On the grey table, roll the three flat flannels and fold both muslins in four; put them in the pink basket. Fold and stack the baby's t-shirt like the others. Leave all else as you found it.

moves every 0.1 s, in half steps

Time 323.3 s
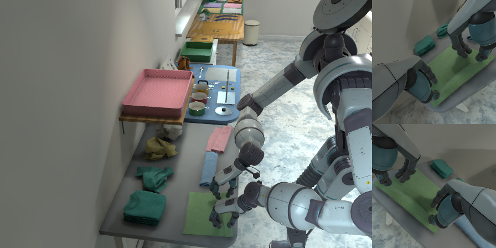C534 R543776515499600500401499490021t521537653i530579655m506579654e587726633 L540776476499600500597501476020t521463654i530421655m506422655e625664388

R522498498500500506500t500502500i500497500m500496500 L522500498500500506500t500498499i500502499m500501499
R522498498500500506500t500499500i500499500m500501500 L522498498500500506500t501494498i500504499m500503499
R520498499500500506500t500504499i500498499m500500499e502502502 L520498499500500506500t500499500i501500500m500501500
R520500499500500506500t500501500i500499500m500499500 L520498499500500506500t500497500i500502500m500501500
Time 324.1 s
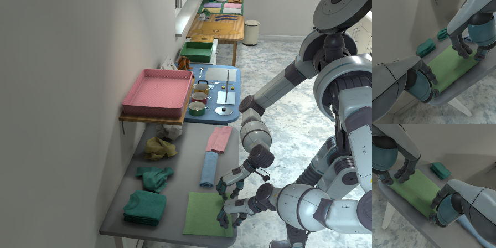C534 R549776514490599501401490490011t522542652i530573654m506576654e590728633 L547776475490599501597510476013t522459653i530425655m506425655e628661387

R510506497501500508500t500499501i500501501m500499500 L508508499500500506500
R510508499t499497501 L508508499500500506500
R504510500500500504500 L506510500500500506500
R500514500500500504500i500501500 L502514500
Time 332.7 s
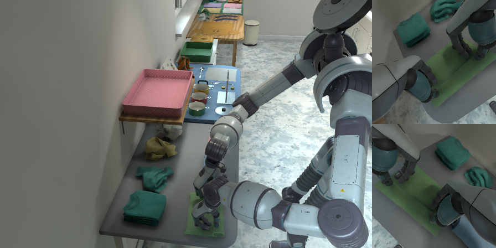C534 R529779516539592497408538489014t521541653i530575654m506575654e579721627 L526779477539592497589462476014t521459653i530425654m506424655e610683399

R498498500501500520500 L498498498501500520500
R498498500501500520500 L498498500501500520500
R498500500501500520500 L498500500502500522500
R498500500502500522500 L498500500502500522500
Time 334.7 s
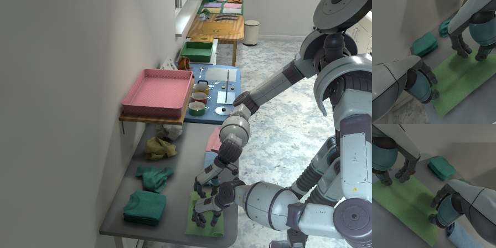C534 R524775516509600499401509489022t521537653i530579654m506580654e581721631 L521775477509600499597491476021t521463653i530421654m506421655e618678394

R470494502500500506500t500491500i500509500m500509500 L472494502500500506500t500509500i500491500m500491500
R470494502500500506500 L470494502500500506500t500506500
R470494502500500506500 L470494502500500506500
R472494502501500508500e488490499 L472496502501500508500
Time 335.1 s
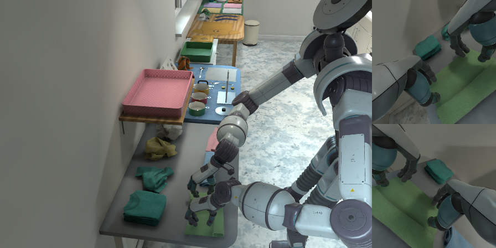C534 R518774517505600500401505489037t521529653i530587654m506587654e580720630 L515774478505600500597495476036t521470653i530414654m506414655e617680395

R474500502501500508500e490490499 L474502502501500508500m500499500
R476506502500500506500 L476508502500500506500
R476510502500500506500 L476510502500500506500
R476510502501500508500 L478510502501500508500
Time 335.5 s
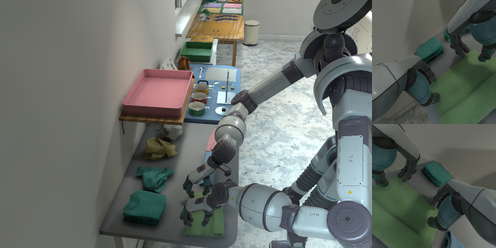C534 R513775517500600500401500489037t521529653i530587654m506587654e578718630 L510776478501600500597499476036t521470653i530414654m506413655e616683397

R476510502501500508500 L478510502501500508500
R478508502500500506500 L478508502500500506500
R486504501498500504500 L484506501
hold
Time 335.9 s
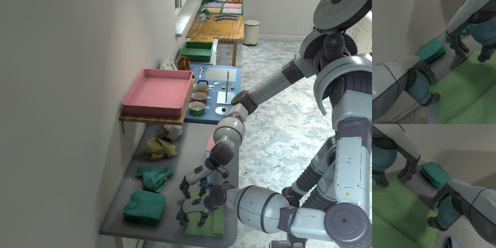C534 R509777517497600500401497489037t521529653i530587654m506587654e578719629 L506777478497600501597503476036t521470653i530414654m506413655e615687399

hold
hold
hold
hold
R494512500 L494510500
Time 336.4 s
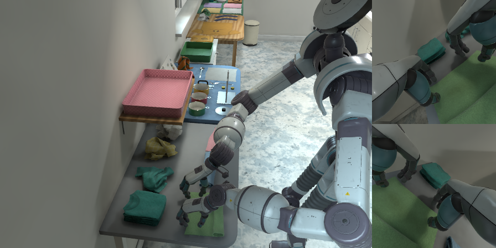C534 R509777517497600500401497489037t521529653i530587654m506587654e578719629 L506777478497600501597503476036t521470653i530414654m506413655e615687399

R488520501 L488518501
R490522501 L490522501
R496516500 L494516498e496506504
R500514500 L500514500e498504502
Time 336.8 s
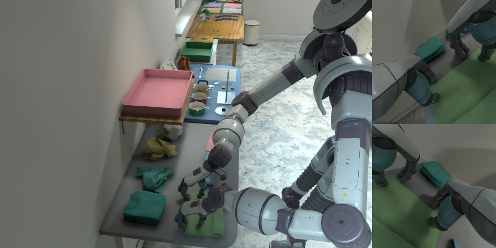C534 R507781517497600500401497489037t521529653i530587654m506587654e579719628 L505781478497600501597503476036t521470653i530414654m506413655e614690400

R502514500e498500498 L502512500e500504502
L502510500e502504502
Le500502500
Lt501501500
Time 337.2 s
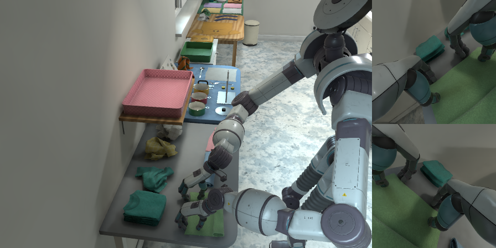C534 R507782517496600500401497489037t521529653i530587654m506587654e579719628 L505782478497600501597503476036t521470653i530414654m506413655e614690401

L500504500
Rt501499501 L500504500500500502500
Rt500501500i500499500m500498500 L500504500t500499501i500501501m500503500
Rt500504500i500497500m500495500 Lt500496500i500504500m500506499
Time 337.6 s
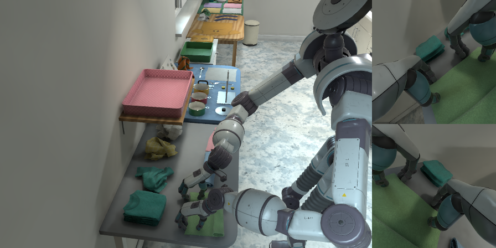C534 R507782517497600500401497489037t521530653i530587654m506586654e579720628 L505782478497600500597503476036t521470653i530414655m506414655e614690400

Rt500505500 Lt500496500i500505500m500506500
Ri500497500m500495500 Lt500495500i500506500m500505500
Rt500504500i500497500m500495500 Li500505500m500505500
Rt500504500i500497500m500495500 Lt501495500i500505500m500505500
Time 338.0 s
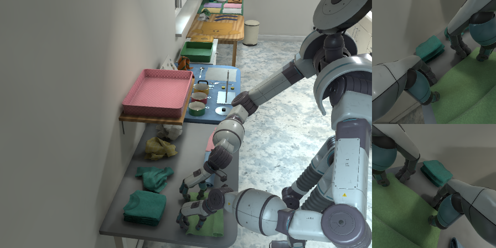C534 R508782517497600500401497489027t521534653i530583654m506580654e579720628 L505782478497600500597503476025t521467653i530421655m506421655e614690400

R498502500t500504500i500497500m500495500 Lt501494500i500506500m500505500
Rt500504500i500497500m500495500 Lt501494500i500505500m500505500
Rt500504500i500497500m500495500 Lt500494500i500506500m500505500
Rt500505500i500497500m500495500 Lt500494500i500506500m500505500
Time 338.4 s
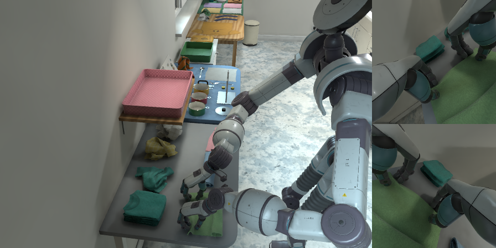C534 R508782517497600500401497489018t521538653i530579654m506574654e579720628 L505782478497600500597503476014t521462654i530427655m506428655e614690400

Rt500505500i500497500m500495500 Lt500493500i500506500m500505500
Rt500505500i500497501m500495500 Lt500493500i500506500m500505500
Rt500505500i500497501m500495500 Lt500493500i500507500m500505500
Rt500505500i500495500m500495500 Lt500492499i500507499m500506500
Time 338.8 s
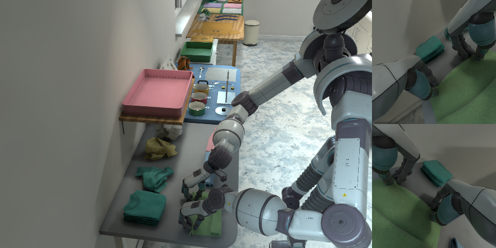C534 R507782517497600500401497489008t521543654i530575655m506567655e579720628 L505782479497600500597503476002t521456655i530434656m506433655e614690400

Rt500506500i500493500m500494500 Lt500497499m500506500
Rt500506500i500494500m500494500 Lt501491498i500506498m500503499
Rt500507499i500494499 Lt501486496i499508497m500503497
Rt500503499i500493499 Lt501483496i499509497
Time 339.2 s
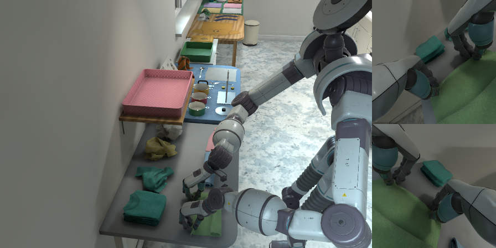C534 R507782517497600500401497489000t521546655i530569655m505563656e578720628 L505782479497600500597503476000t521456655i530435655m506436655e614690400

Lm500503498
Ri500493499 Lt501485496
Rt500507498i500497499m501497498 Lm501504499
Rt500511497i499495498m501496498
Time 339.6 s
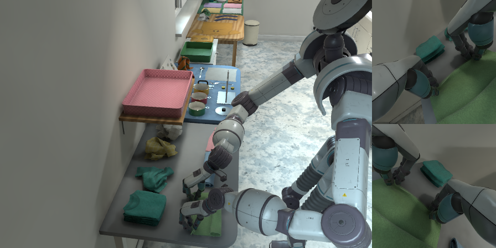C534 R507782517497600500401497489000t522545654i530566656m506562656e578720628 L505782479497600501597503476000t521455655i530435655m506437655e614690400

Rt501514496i499493497m500495497 Li500510497
Ri499493497
hold
Rm501496498
hold
Lt501484495
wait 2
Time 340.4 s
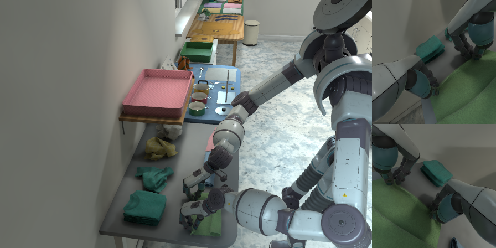C534 R507782517497600500401497489000t521546654i530567655m506562655e579720628 L505782478497600500597503476000t521455655i531435656m506437655e614690400

R502494500500500502500 L502496500500500502500
R506484500500500504500 L506488500500500504500
R508478499500500506500 L508480499500500506500
R508478499 L510478499500500506500
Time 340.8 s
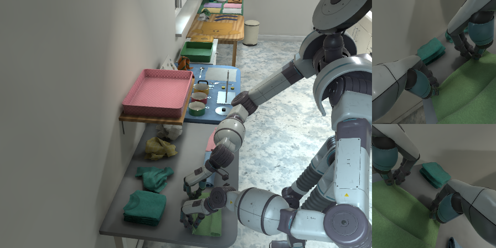C534 R508779517494600500401494489000t521546654i530567655m506562655e579720629 L506779478494600501597506476000t522455655i531435656m506437655e616689399

R512480497500500506500 L512480497500500506500
R514484497501500508500 L512484499500500506500
R516486499503500508500 L514486499501500508500
R514486499503500508500 L516488499501500508500
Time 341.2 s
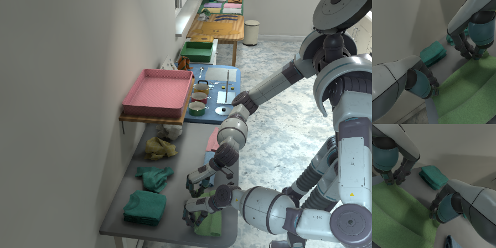C534 R511775517489599501401489489000t521547654i530567655m506562655e580720630 L508775478489599501596511476000t522455655i531435656m506437655e619686397

R514484499501500508500e502496504 L516486499501500508500
R514488499501500508500e502496506 L512486499501500508500
R508492499 L508490499
L504500500
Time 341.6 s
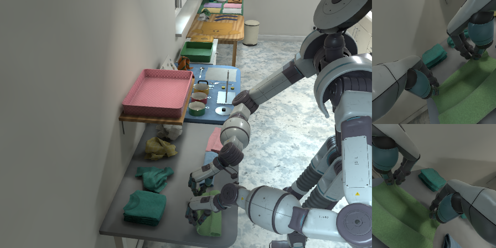C534 R513773517484599501402485489000t521547654i530568655m506562655e580720631 L510773478485599501596515476000t522455655i531435656m506437655e622684395

R500500500
hold
hold
L502500500
hold
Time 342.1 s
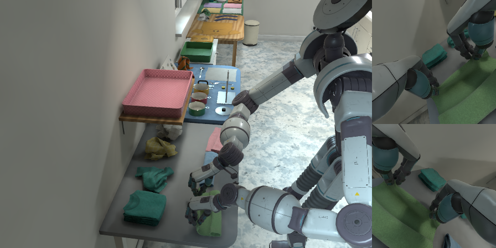C534 R513773517484599501402485489000t521547654i530568655m506562655e580720631 L510773478485599501596515476000t522455655i531435656m506437655e622684395

hold
hold
R510496499500500504500 L510496499500500504500
R520492499501500508500 L520492499501500508500
R526490498501500510500 L528490498501500510500
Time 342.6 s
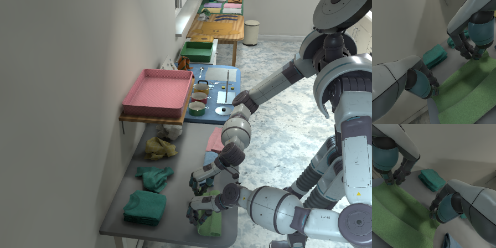C534 R515772517482598501402482489000t521547654i530568655m506562655e581720632 L512772478482598502596518476000t522455655i531435656m506437655e624683395

R526490498501500510500 L526490498501500510500
R526490498501500510500 L524490498499500510500
R526492496501500510500e506506504 L524492498499500510500e523488490
R530494496501500512500e506506502 L530494498501500512500
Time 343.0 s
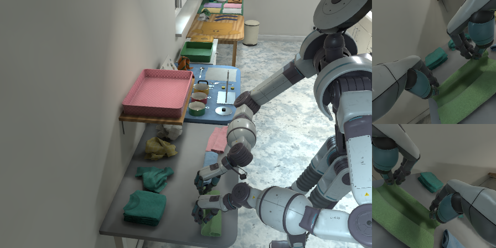C534 R520770516475597501404475489000t521547654i530568655m506562655e583722633 L517770477475597501594524476000t522455655i531435656m506437655e630681393

R534496498501500514500 L536496498501502514500
R538498497503500514500 L538498497501500514500
R536498498503502514500 L536498498501500514500
R532502498501500512500 L532504500501500514500
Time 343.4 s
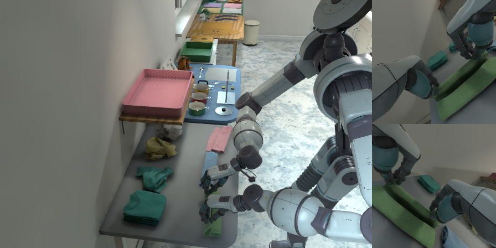C534 R526769516466594503407466489000t521547654i530568655m506562655e586725633 L523769477466594502591534476000t522455655i531435656m506437655e638681392

R528510498501500512500 L528510498501500512500
R524512498501500510500e510508499 L524512498501500510500
R526512496501500510500e508508497 L524512498501500510500
R522508498501500510500e508508497 L526512498501500510500
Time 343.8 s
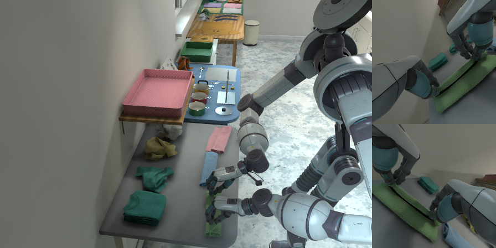C534 R531770516459591503409459489000t521547654i530568655m506562655e588727633 L528770477459591503588541476000t522455655i531435656m506437655e648685393

R526512498503500510500e514512497 L526512498501500510500
R524514498503500512500e514512495 L524512498501500512500e556530520
R526520498501500512500e516512495 L526518498501500512500e564538526
R526522498501500512500 L528522498501500512500
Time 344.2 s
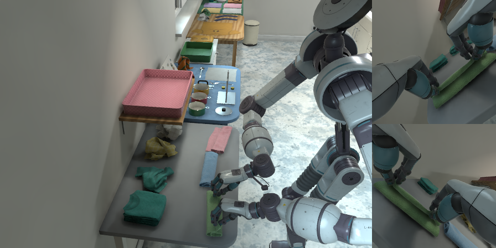C534 R536773515452588503413453488000t521547654i530568655m506562655e591729633 L533773476452588504585548477000t522455655i531435656m506436655e660691397

R524518498501500512500 L526520498501500512500
R518512499 L518514497
hold
hold
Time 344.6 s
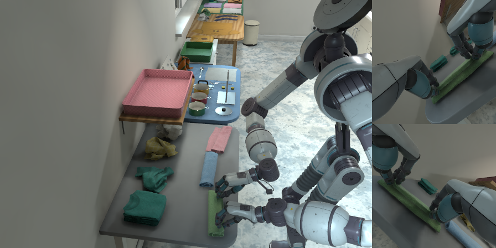C534 R540775515447585504416448488000t521547654i530568655m506562655e593731632 L537775476447585504582552477000t522455655i531435656m506436655e670697402

hold
hold
hold
L502498502
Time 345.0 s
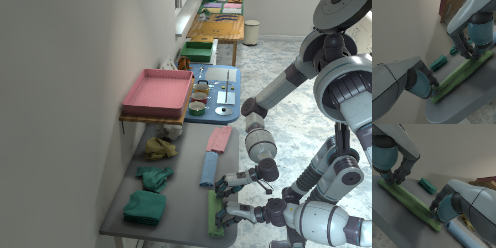C534 R539776515447585504415448488000t521547654i530568655m506562655e593731632 L537776476447585504582552477000t522455655i531435656m506436655e670697402

L502498502
hold
hold
hold
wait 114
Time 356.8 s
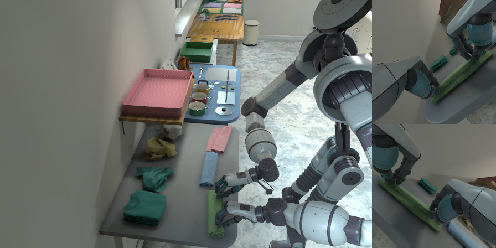C534 R539776515447585504415448488000t521547654i530568655m506562655e593731632 L537775476447585504582552477000t522455655i531435656m506436655e670697402

R504490500500500498500 L504492500500500498500
R506482500500500496500 L506482500500500496500
R508476499500500496500 L508476499500500496500
R510480499500500496500e494496500 L510478499500500496500
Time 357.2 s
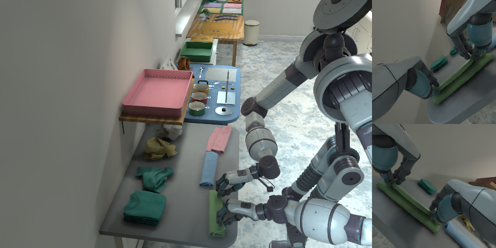C534 R541772515449586503414450488000t521547654i530568655m506562655e593731632 L538772476449586504583550477000t522455655i531435656m506436655e668693399

R514482499500500496500e494496498 L512482499500500496500
R514486499 L514486499
R516488499500500496500 L516488499498500498500
R518492499 L518492499498500498500
